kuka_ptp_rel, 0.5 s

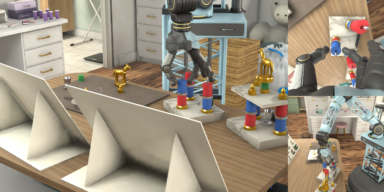R joints 37 45 47 103 -40 51 -87, 721 -41 136, 0 1 -100, -42 91 1, 39, tips 0 -33 175, 30 102 173, 0 30 178, -30 102 173. Torso joints 505. Camera 2351 1 659, -94 -10 -34, -10 99 -2

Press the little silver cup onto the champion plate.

PTP_REL {A1 1.29, A2 -2.22, A3 1.74, A4 -0.55, A5 2.18, A6 2.44, A7 -1.63}
GRIP(42.5)
SET_thumb({thumb_x 0.0, thumb_y 0.2, thumb_z 1.1})
SET_index({index_x 0.0, index_y 12.2, index_z -9.0})
SET_middle({middle_x 0.0, middle_y 0.8, middle_z 1.1})
SET_ring({ring_x 0.0, ring_y 12.7, ring_z -9.8})
